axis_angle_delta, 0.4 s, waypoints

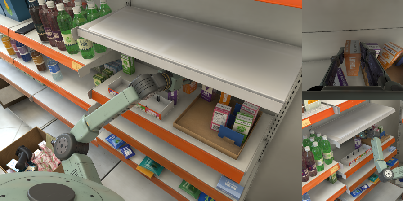R 825 -140 895, 80 -53 -27, -55 -83 0, 37. Base. Camera 70 -172 1417, 72 19 -67, 22 -97 -4

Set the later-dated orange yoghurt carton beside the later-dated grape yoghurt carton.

position: 5.0 7.6 -0.4; rotation: 0.02 0.00 -1.00 24.7; gripper: 3.5
base: 0.0 0.0 0.0
